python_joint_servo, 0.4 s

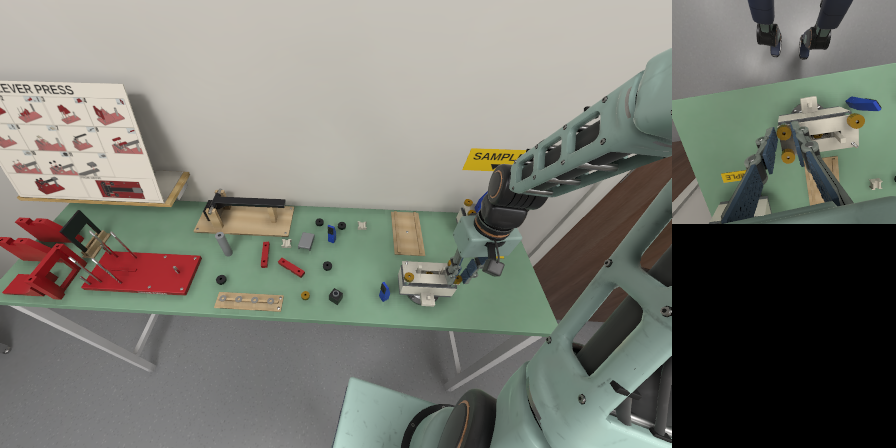R joints 17 20 15 129 -10 32 -13, 393 -24 123, 0 0 -100, -33 94 0, 25. Torso joints 430. Base. Camera -6 157 712, 61 18 -77, 29 -96 0
arm.servo_j([0.299, 0.349, 0.264, 2.254, -0.177, 0.555, -0.234])
arm.gripper.move(0.025)
torso.move(0.430)
base.move(0.000, 0.000, 0.000)

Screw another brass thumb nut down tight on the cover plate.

arm.servo_j([0.495, 0.383, 0.485, 2.249, -0.327, 0.581, -1.060])
